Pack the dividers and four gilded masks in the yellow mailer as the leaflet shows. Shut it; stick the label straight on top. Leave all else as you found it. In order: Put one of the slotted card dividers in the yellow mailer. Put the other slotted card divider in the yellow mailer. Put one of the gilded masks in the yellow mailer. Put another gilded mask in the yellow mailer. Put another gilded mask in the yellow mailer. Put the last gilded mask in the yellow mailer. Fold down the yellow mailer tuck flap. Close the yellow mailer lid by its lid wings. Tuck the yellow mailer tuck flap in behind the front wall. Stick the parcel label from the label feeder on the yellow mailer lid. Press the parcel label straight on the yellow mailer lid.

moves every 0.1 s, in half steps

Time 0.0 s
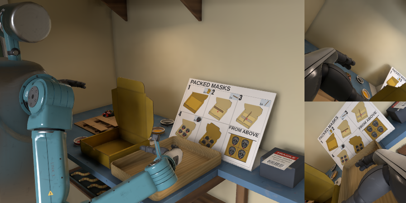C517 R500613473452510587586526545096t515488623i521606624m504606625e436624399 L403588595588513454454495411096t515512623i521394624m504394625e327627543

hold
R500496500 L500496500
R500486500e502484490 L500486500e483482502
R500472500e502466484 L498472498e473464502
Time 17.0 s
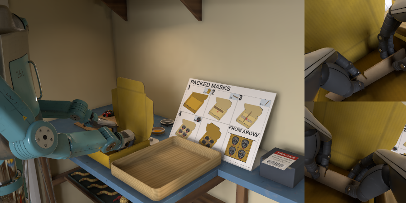C517 R465637526490583555569466563012t515534624i524561625m506560625e419582426 L451640542520598496434511425000t516462624i522448626m503447625e354589543

L502498500498500500500t500501500i499498500m500498500
L500488500t500501499i500498499m500497499
L500468500t500502499i500498499m500497499
L497448503t500509500i500489499m500492500
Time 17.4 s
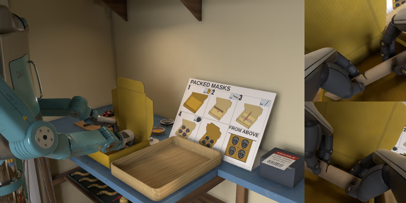C517 R465637526490583555569466563012t515534624i524561625m506560625e419582426 L451635542520598495434510425004t515464623i521446625m503443624e354589543

L492434508502500500500t500512501i500487500m501489501
L476434525504500499500t500508501
L454446549507500497500e451480542
L438460566509500496500t500501500e432466556
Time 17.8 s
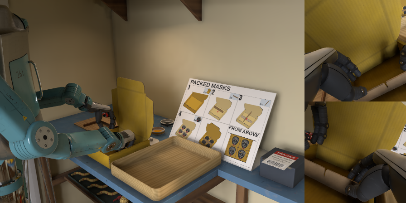C517 R465637526490583555569466563012t515534624i524561625m506560625e419582426 L445622549522598499435514426025t515473624i522433625m503433625e348587547

L432468573510502494500e421456558
L432472575510502494500e418448555
L433474577509502496500e422440552
L446478584511500498500e438438554
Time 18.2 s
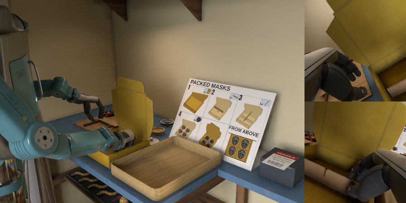C517 R465637526490583555569466563012t515534624i524561625m506560625e418582426 L431616565525597505434521428025t515473624i522433625m504433625e332576559

L462486594510500500500e460442557
L479492600508500502500e478446559
L488494604507500504500e493452558
L492496605508500508500e504454556
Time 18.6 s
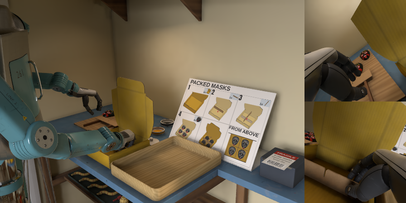C517 R465637526490583555569466563012t515534624i524561625m506560625e419582426 L426615587523597511433524429025t515474624i522433625m504433625e326564572

L494496605508500510500e512456556
L502496605507500514500e523454563
L511496605508502518500e540454569
L517494604509502523500e554452570
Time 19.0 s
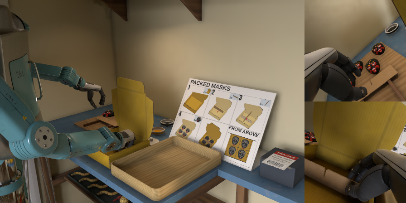C517 R465637526490583555569466563012t515534624i524561625m506560625e419582426 L427614609513598516430520431025t515474624i522433625m504433625e331554585

L519496605508500527500e562450568
L514496581505500522500
L507496541
L502498509502500502500
